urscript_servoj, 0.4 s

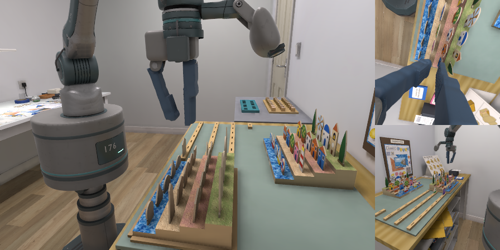R joints 23 38 75 0 65 51, 628 -254 225, 1 0 -100, 96 27 1, 14. Torso joints 170. Base. Camera 822 -616 335, -45 85 -29, 89 46 -3
servoj([0.4029, 0.6694, 1.3125, 0.0022, 1.1419, 0.8896])
rq_move(215)
set_torso([0.170])
set_base([0.000, 0.000, 0.0000])

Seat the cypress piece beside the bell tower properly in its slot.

servoj([0.4202, 0.4994, 1.5389, 0.0015, 1.0944, 0.8727])
set_base([0.000, 0.000, 0.0001])
